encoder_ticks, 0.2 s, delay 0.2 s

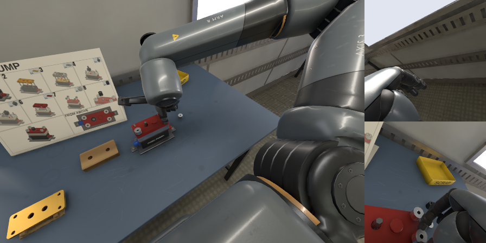R joints 122 82 -107 132 -101 81 -77, 431 -165 938, -1 0 -100, 87 -50 -1, 6, tips 16 30 123, 25 61 124, 6 45 64, -14 42 56. L joints -35 59 64 134 61 -101 45, 312 567 1011, 0 1 -100, -70 -71 -1, 96, tips 17 13 122, 29 -106 123, 6 -107 125, -18 -107 121. Torso joints 532. Base. Camera 117 -40 1285, 57 -35 -74, -52 -85 0
3436,2976,834,3555,896,2966,1172,6,16,30,123,25,61,124,6,45,64,-14,42,56,1646,2724,2780,3578,2737,899,2555,96,17,13,122,29,-106,123,6,-107,125,-18,-107,121,532,0,0,2048

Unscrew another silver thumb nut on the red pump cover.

3356,3202,832,3573,967,2634,482,0,20,49,117,24,43,117,6,45,64,-13,43,56,1646,2724,2780,3578,2736,900,2555,96,17,13,122,29,-106,123,6,-107,125,-18,-107,121,532,0,0,2048
